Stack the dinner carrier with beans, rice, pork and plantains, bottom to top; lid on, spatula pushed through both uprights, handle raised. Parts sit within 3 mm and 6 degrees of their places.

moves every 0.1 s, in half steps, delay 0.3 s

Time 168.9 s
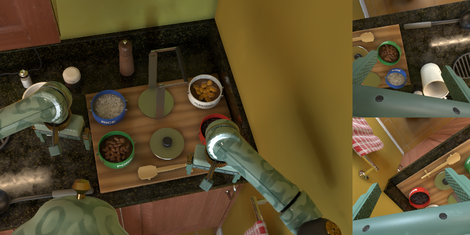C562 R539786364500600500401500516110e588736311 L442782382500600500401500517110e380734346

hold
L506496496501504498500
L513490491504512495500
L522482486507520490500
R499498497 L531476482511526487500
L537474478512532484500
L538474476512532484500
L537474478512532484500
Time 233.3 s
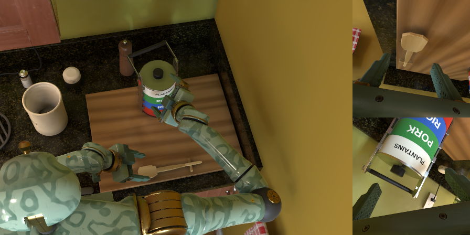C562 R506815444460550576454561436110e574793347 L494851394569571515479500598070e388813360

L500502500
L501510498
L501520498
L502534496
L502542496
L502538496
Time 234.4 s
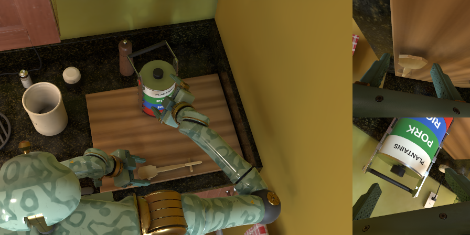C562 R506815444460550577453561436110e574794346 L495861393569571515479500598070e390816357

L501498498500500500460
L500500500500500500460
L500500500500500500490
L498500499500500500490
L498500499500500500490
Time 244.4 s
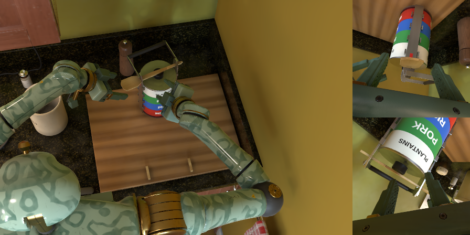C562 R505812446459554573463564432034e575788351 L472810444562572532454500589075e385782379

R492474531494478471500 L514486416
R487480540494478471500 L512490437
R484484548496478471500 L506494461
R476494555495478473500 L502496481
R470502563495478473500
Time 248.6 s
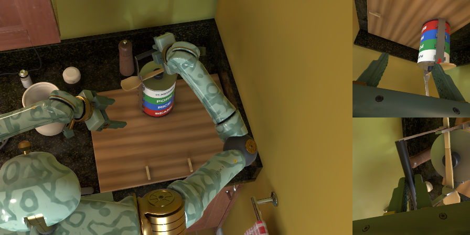C562 R501791466467570563533572439014e558782381 L473805417562572531455500589075e373784377

hold
hold
hold
hold
hold
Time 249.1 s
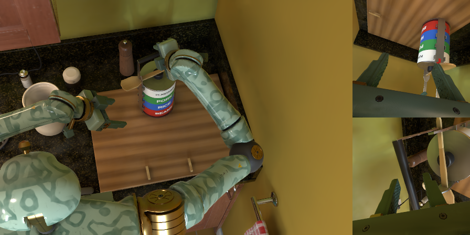C562 R502791464466568564532573440040e562783377 L473805418562572531455500589075e373784377

hold
R505490489
R513478477
R524462458496500498500
R529454443491498496500
R532460438480498491500
R533474440471500486500
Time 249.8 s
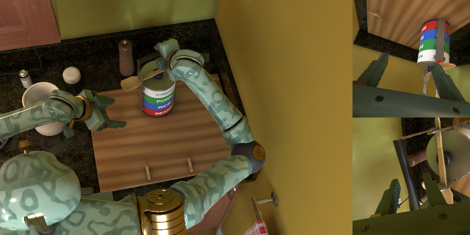C562 R503789462466569564532573440040e564781376 L473805418562572531455500589075e373784377

R527484453471500486500
R519490465478500490500
R510494478487500494500
hold
hold
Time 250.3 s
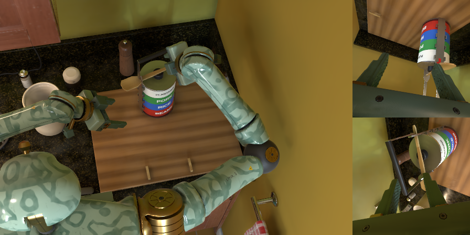C562 R511781448472581551538558428040e570770373 L473805418562572531455500589075e373784377

hold
hold
hold
hold
hold
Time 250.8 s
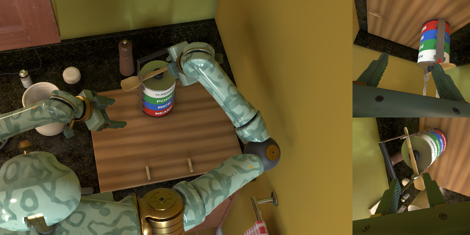C562 R512780445474585547540553425040e570768373 L473805418562572531455500589075e373784377

hold
hold
hold
hold
hold
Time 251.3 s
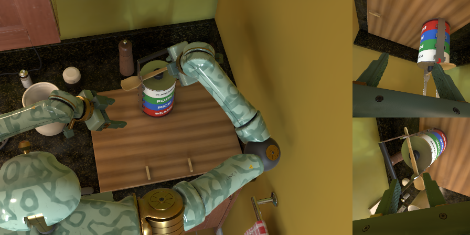C562 R512780445474585547540553425040e570768373 L473805418562572531455500589075e373784377

hold
hold
hold
hold
hold
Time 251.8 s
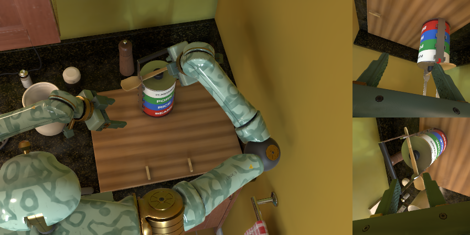C562 R512780445474585547540553425040e570768373 L473805418562572531455500589075e373784377

done
